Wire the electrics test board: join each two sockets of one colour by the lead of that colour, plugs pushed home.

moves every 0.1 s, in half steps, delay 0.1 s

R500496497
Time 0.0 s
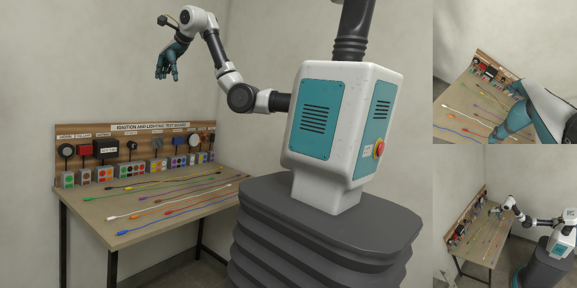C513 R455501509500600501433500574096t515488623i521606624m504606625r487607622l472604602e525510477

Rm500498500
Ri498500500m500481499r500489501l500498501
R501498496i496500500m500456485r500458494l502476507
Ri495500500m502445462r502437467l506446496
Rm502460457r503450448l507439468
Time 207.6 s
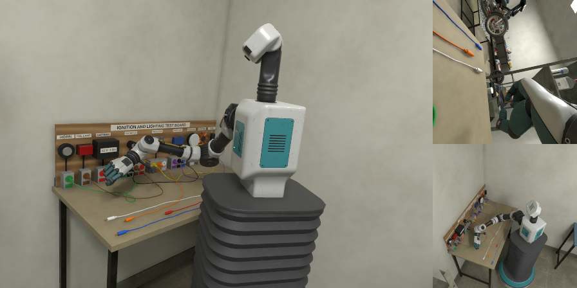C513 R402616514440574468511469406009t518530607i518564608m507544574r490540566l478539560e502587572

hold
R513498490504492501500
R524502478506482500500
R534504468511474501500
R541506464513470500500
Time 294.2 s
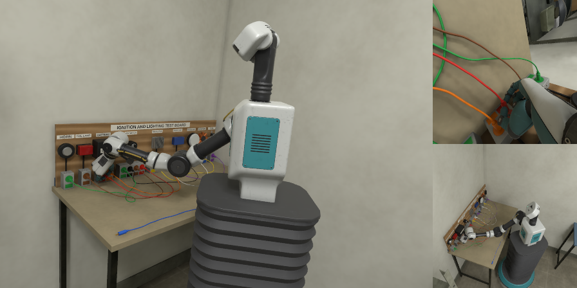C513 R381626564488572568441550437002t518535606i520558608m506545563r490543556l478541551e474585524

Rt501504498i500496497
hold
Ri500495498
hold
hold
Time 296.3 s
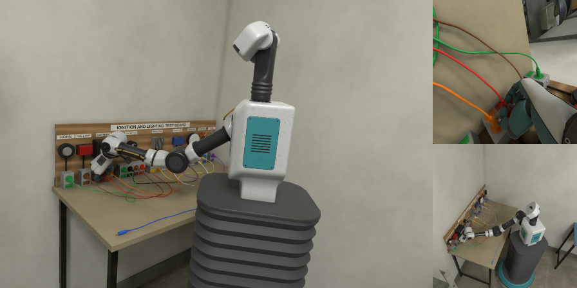C513 R379627566488572568441550437002t519534606i518558608m506545563r490543556l478541551e471582525

R502492503508492509500t501519489i504483489m500500501l500500501
R502492506511488512500t502524485i505479485
R498492508508486509500
R494488509505488504500i505478484m500500499r500500499
R494488509502492503500t501524484l500500499
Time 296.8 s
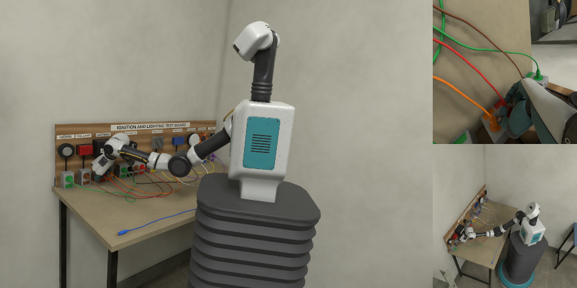C513 R379626567478567571444550435002t519535607i518558608m506545564r490543557l478541552e475586526

hold
hold
hold
hold
hold
R497494507499494498500
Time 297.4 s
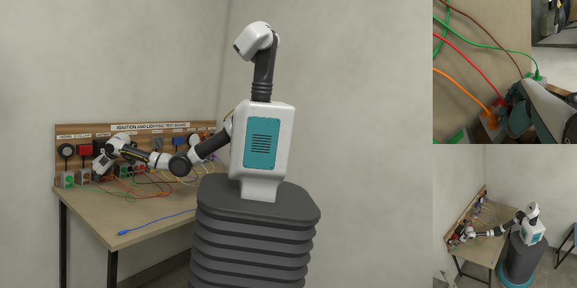C513 R378626567476567570445550433001t519535607i519558608m506545563r490543556l478541551e475586526

R496496508497490495500
R494494512495488496500
R492494513495490496500
R489496515498492497500
R485496517499494498500
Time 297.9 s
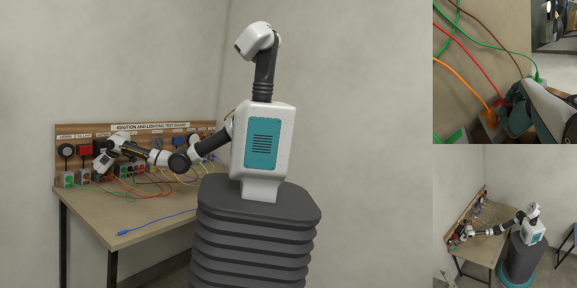C513 R378626568473571565453550427001t520535607i519558607m506545563r490543556l478541551e473583529

hold
R494496509500498500500
hold
hold
hold
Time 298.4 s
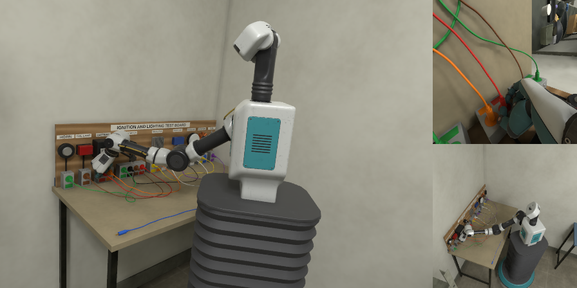C513 R376626569471570565454550426001t519535607i519558608m506545563r490543556l478541551e472582530

R501496504499500498500
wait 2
R501496502
R502496499t500519488i504482488
Rt500507497i501493497
Rt500499500i500501500
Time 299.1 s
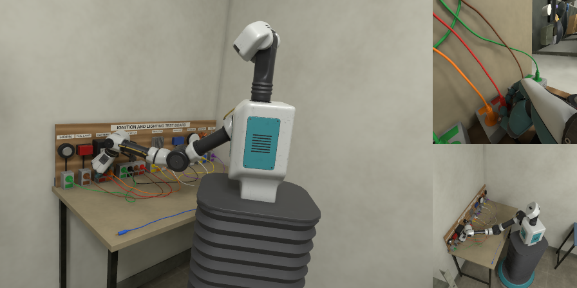C513 R376626569471570565454550426001t519535607i518558608m506545563r490543556l478541551e472582529

Rt501496500i500503500
Rt501495501i500505500
hold
Rt500497500
Rt499498499
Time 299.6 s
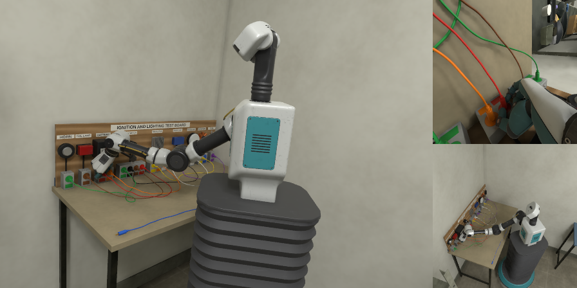C513 R376626569471570565454550426008t520530607i518563608m506545563r490543556l478541551e472582529

R502496499499502498500
R505496494498508497500
R512498489497514495500
R514500485495518493500t500501500m500499502r500499502l500499501
R516500484497518495500t499501500m500499506r500499504l501499504
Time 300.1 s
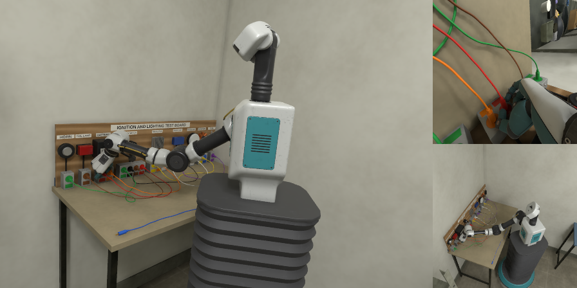C513 R378626568478572566450550429010t519529607i518563608m506544563r490542556l478541551e472582528

R515498483497518495500m500499508l501499503
R516498484497518495500t499501500m500499507r500499506l501499505
R516500484497518495500m500500505
R514500485498516494500m500500503r500499505l500500503
R510500490r500500502l500500502
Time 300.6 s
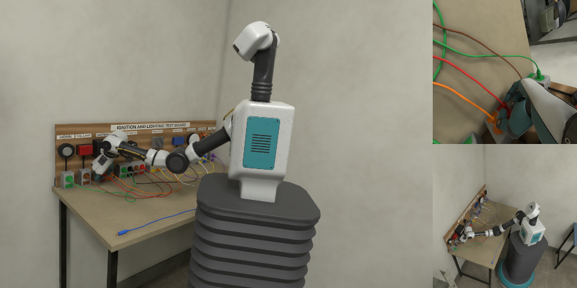C513 R382627564492575566442550436008t518531607i518563608m506543573r490540564l478540557e472583525

R507496495500504500500m500500501r500500502l500500502
R503496498
hold
hold
R503496498t499505500i500494500
R503494498
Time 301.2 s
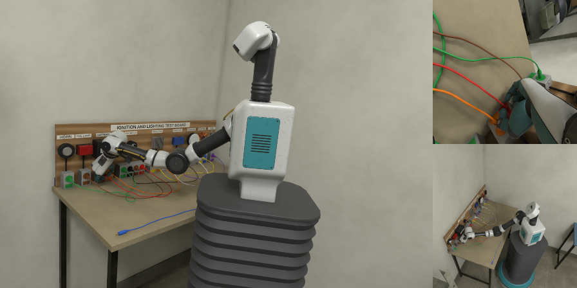C513 R382627564493575566441550437006t518532607i518562608m506543574r490540566l478540559e472583525

Ri501494500
Rt500502500i501494500
Ri500494500
Rt500497499i500499499
Rt501502498i501495497m500500499r500500499
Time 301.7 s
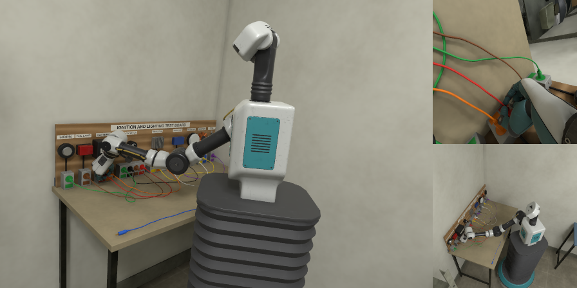C513 R383627564493575566441550437000t517536606i519554609m507543574r490540566l478540559e472583525

R499498498t501504498m500500498r500500498l501500498
R497498502t501505498i501494497m500500497r500500497
R495496506t500505498m500500497r500500497l500500497
R492494510t500506498i501494497m500500497r500500497
R489492512t500506498l500501498
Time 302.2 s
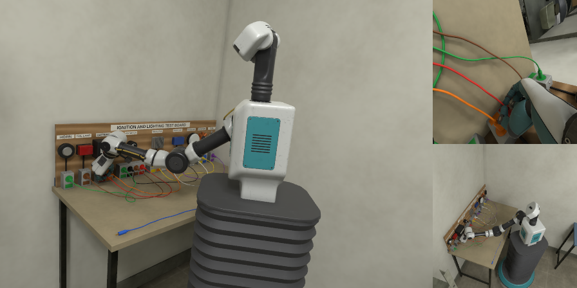C513 R382627564493575566441550437000t519537605i519552607m507543570r490540562l478540556e471582525

R487490513t500507497i501493496m500501498r500501498
R487490516
R485488520501500502500t500508497i502492496l500500499
R483488521
R483488521
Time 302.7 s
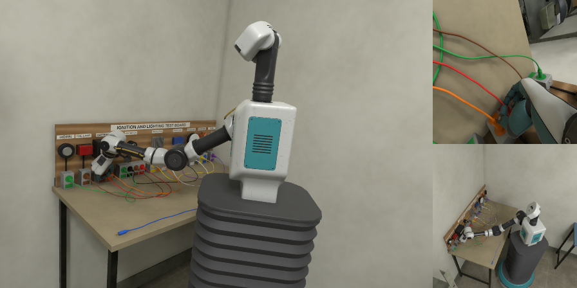C513 R381627565493575566442550436000t522537604i519552608m507544568r490541560l478540554e469579526

Rt497509497i502490494m500500498r499501499
hold
Rt497511496i502489493r500500498l500500499
hold
R494492512t497509497i501490494r500500499
R505496497t496503500i500499497m500500503r500500502l501500502
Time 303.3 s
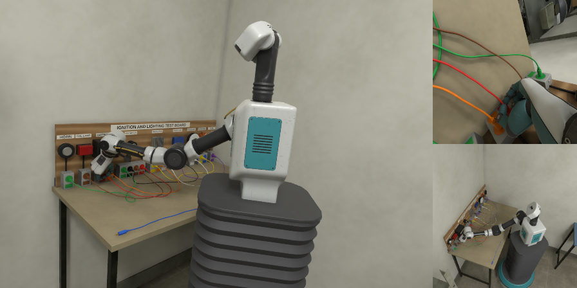C513 R381627565493575566442550436000t522537604i520552608m507544566r490542558l478540553e469580526

R510498490t495495502i499508500m499500506r500500504l501498503
R509498492t496492503i499511500m499500506r500499503l501499505
Rt497491504i498512501m500500505r500500502l500499504
Rt499495501i498506500r500500502l500500503
Ri499501500r500500502
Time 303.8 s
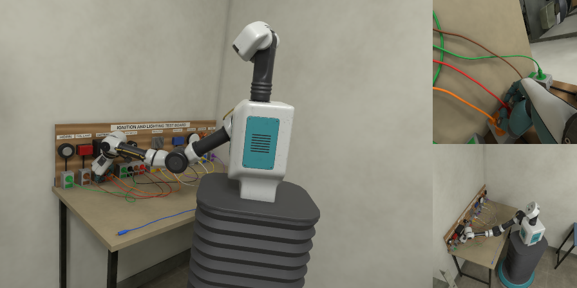C513 R382627564493575566441550437010t517529608i518565608m506544573r490541562l479539558e471582525

Rt500500499r500500502
R503496498r500500502
hold
R504494495t500501500r500499501
R503480473502500499500
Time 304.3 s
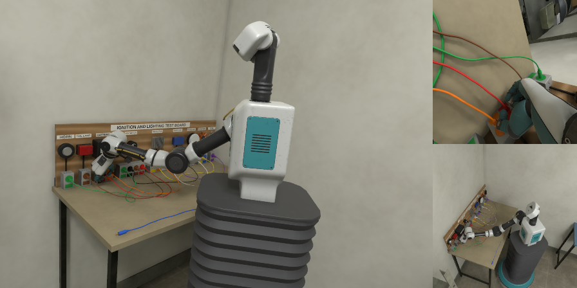C513 R382627564493575566441550437010t517529607i518564608m506544574r490541566l479539559e472583525

R502464450502502499500
R496450437497508499500
R492446442494512499500
R492460464494510499500
R499482484
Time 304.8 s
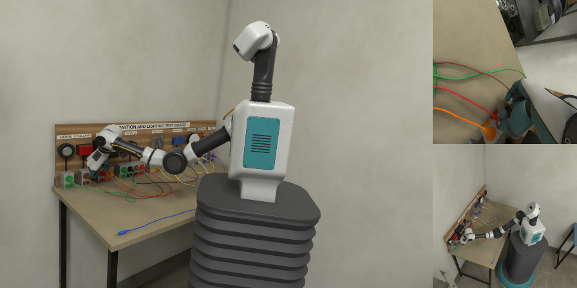C513 R381617552497576565438549439010t517530607i518564608m506544574r490540566l479539559e469581518

hold
hold
hold
B497500503
B489499511
